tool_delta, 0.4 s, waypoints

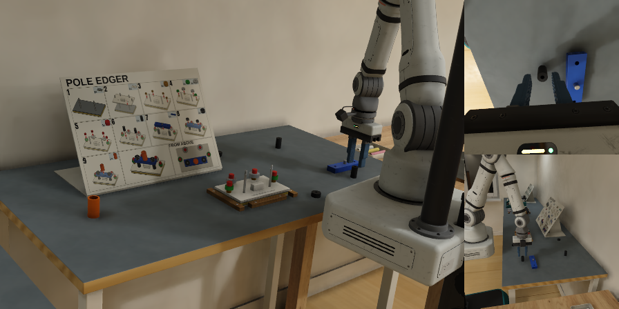R 406 562 1663, 0 100 0, -63 0 78, 32. Base. Camera 614, 3 33 95, 100 -8 0

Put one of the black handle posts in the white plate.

R498501522500500500500 B500500500
